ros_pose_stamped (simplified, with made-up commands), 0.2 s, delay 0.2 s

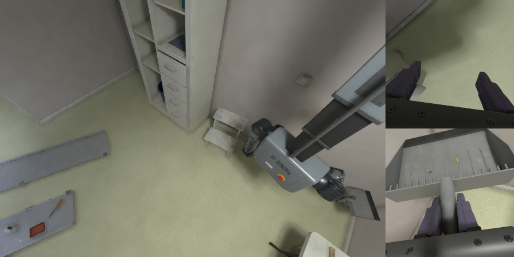R 570 -555 564, 58 -56 -58, -72 -70 -4, 26. L 417 193 671, 8 -12 -99, -54 -84 5, 94. Base. Camera -708 27 2073, 33 44 -84, 82 -57 2
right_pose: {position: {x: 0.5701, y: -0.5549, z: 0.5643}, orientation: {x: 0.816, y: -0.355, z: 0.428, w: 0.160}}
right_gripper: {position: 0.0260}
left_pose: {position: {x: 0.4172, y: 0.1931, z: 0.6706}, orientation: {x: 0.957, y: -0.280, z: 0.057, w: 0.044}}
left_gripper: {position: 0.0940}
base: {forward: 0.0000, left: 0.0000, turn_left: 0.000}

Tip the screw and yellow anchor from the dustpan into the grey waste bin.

right_pose: {position: {x: 0.5399, y: -0.5442, z: 0.5525}, orientation: {x: 0.744, y: -0.473, z: 0.427, w: 0.198}}
right_gripper: {position: 0.0002}
left_pose: {position: {x: 0.4172, y: 0.1934, z: 0.6704}, orientation: {x: 0.957, y: -0.280, z: 0.057, w: 0.044}}
base: {forward: 0.0000, left: 0.0002, turn_left: 0.000}
